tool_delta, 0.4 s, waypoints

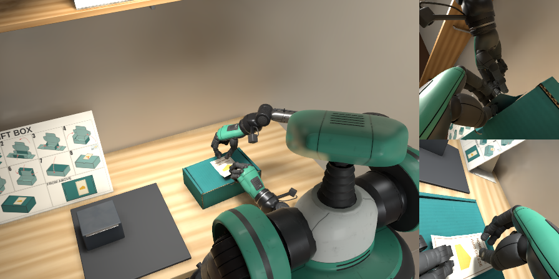R 10 935 1115, -16 99 4, -96 -17 21, 11, tips 15 34 125, 23 59 125, 7 59 125, -10 41 66, -22 39 59. L 47 959 1053, -63 37 68, 20 93 -31, 0, tips 15 -41 123, 24 -53 125, 7 -52 125, -10 -43 56, -22 -42 51. Base. Camera 1912, -2 61 79, 100 4 0

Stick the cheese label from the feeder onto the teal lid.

R506498530500500500499t500500500i500500500m500501500r500500500l500500499 L500500500500500500501t501491497i499505498m499506497r499500500l501501500
